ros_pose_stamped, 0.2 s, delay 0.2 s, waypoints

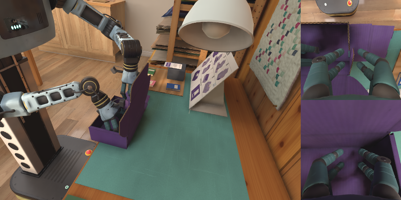R 460 -37 733, 58 -3 -81, -6 -100 0, 33, tips 18 -25 131, 19 24 131, -19 25 130, -19 -25 131. L 438 121 795, 0 0 -100, 5 100 0, 30, tips 18 23 131, 19 -23 131, -19 -22 131, -19 23 131. Base. Camera 642 -495 1246, -14 79 -59, 97 22 7
right_pose: {position: {x: 0.4603, y: -0.0369, z: 0.7328}, orientation: {x: 0.952, y: -0.028, z: 0.305, w: 0.007}}
right_gripper: {position: 0.0330}
right_thumb: {thumb_x: 0.0183, thumb_y: -0.0248, thumb_z: 0.1312}
right_index: {index_x: 0.0186, index_y: 0.0244, index_z: 0.1310}
right_middle: {middle_x: -0.0186, middle_y: 0.0252, middle_z: 0.1303}
right_ring: {ring_x: -0.0186, ring_y: -0.0248, ring_z: 0.1306}
left_pose: {position: {x: 0.4378, y: 0.1212, z: 0.7948}, orientation: {x: 0.025, y: 1.000, z: 0.000, w: 0.001}}
left_gripper: {position: 0.0299}
left_thumb: {thumb_x: 0.0184, thumb_y: 0.0231, thumb_z: 0.1311}
left_index: {index_x: 0.0186, index_y: -0.0230, index_z: 0.1312}
left_middle: {middle_x: -0.0186, middle_y: -0.0224, middle_z: 0.1307}
left_ring: {ring_x: -0.0186, ring_y: 0.0226, ring_z: 0.1306}
base: {forward: 0.0000, left: 0.0000, turn_left: 0.000}

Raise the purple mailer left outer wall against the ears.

right_pose: {position: {x: 0.4603, y: -0.0370, z: 0.7227}, orientation: {x: 0.952, y: -0.028, z: 0.306, w: 0.006}}
right_gripper: {position: 0.0336}
right_thumb: {thumb_x: 0.0183, thumb_y: -0.0247, thumb_z: 0.1311}
right_index: {index_x: 0.0186, index_y: 0.0247, index_z: 0.1311}
right_middle: {middle_x: -0.0186, middle_y: 0.0253, middle_z: 0.1323}
right_ring: {ring_x: -0.0186, ring_y: -0.0260, ring_z: 0.1311}
left_pose: {position: {x: 0.4146, y: 0.1774, z: 0.7848}, orientation: {x: -0.164, y: 0.977, z: -0.120, w: 0.058}}
left_gripper: {position: 0.0180}
left_thumb: {thumb_x: 0.0184, thumb_y: 0.0181, thumb_z: 0.1311}
left_index: {index_x: 0.0186, index_y: -0.0167, index_z: 0.1314}
left_middle: {middle_x: -0.0186, middle_y: -0.0168, middle_z: 0.1314}
left_ring: {ring_x: -0.0186, ring_y: 0.0169, ring_z: 0.1314}
base: {forward: 0.0002, left: -0.0006, turn_left: -0.001}
